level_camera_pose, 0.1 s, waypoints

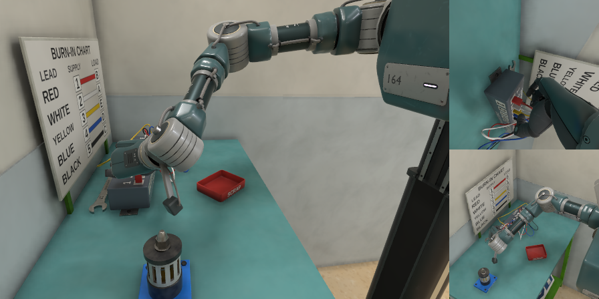R -192 287 540, -9 52 85, -98 10 -16, 26, tips 16 19 107, 16 77 107, 6 44 71, -10 40 65, -22 40 57. Base. Camera 1194, 2 39 92, 100 -4 0
R452572385491552585402510484026t500500500i500500500m500500500r500500500l500500500 B500500500

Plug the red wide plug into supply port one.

R452570383491553584402510484028t500499500i500498500m500500503r500500502l500500501 B500501500
